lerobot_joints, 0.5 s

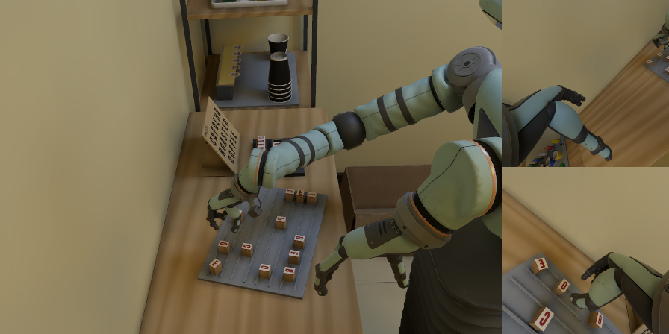R joints 61 22 -40 79 51 -104 94, 620 -89 78, 0 0 -100, 97 -24 0, 18, tips 13 18 104, 13 60 105, 5 37 62. L joints 14 111 29 122 130 -94 73, 392 326 391, 0 0 -100, -100 0 0, 81, tips 13 10 103, 18 -89 104, 3 -89 105. Torso joints 239. Base. Camera 491 738 903, 6 -78 -62, -100 -3 -6
{"right_j1.pos": 60.5, "right_j2.pos": 22.0, "right_j3.pos": -40.3, "right_j4.pos": 78.5, "right_j5.pos": 51.0, "right_j6.pos": -104.1, "right_j7.pos": 93.5, "right_grip.pos": 22, "right_thumb_x.pos": 12.9, "right_thumb_y.pos": 17.7, "right_thumb_z.pos": 104.0, "right_index_x.pos": 13.3, "right_index_y.pos": 60.0, "right_index_z.pos": 105.3, "right_middle_x.pos": 5.4, "right_middle_y.pos": 36.6, "right_middle_z.pos": 61.9, "left_j1.pos": 14.2, "left_j2.pos": 111.0, "left_j3.pos": 28.5, "left_j4.pos": 122.0, "left_j5.pos": 129.7, "left_j6.pos": -94.4, "left_j7.pos": 73.1, "left_grip.pos": 100, "left_thumb_x.pos": 12.7, "left_thumb_y.pos": 10.3, "left_thumb_z.pos": 103.3, "left_index_x.pos": 17.8, "left_index_y.pos": -89.0, "left_index_z.pos": 104.3, "left_middle_x.pos": 3.4, "left_middle_y.pos": -89.5, "left_middle_z.pos": 105.3, "t1.pos": 239.1, "forward.pos": 0.0, "left.pos": 0.0, "turn_left.pos": 0.0}

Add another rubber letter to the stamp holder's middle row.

{"right_j1.pos": 61.2, "right_j2.pos": 19.1, "right_j3.pos": -42.2, "right_j4.pos": 73.4, "right_j5.pos": 47.2, "right_j6.pos": -99.6, "right_j7.pos": 93.5, "right_grip.pos": 22, "right_thumb_x.pos": 13.1, "right_thumb_y.pos": 17.5, "right_thumb_z.pos": 104.1, "right_index_x.pos": 13.2, "right_index_y.pos": 59.9, "right_index_z.pos": 105.3, "right_middle_x.pos": 5.3, "right_middle_y.pos": 36.7, "right_middle_z.pos": 62.0, "left_j1.pos": 14.2, "left_j2.pos": 111.0, "left_j3.pos": 28.6, "left_j4.pos": 122.0, "left_j5.pos": 129.8, "left_j6.pos": -94.4, "left_j7.pos": 73.1, "left_grip.pos": 100, "left_thumb_x.pos": 12.7, "left_thumb_y.pos": 10.3, "left_thumb_z.pos": 103.3, "left_index_x.pos": 17.8, "left_index_y.pos": -89.0, "left_index_z.pos": 104.3, "left_middle_x.pos": 3.4, "left_middle_y.pos": -89.5, "left_middle_z.pos": 105.3, "t1.pos": 239.1, "forward.pos": 0.0, "left.pos": 0.1, "turn_left.pos": 0.0}
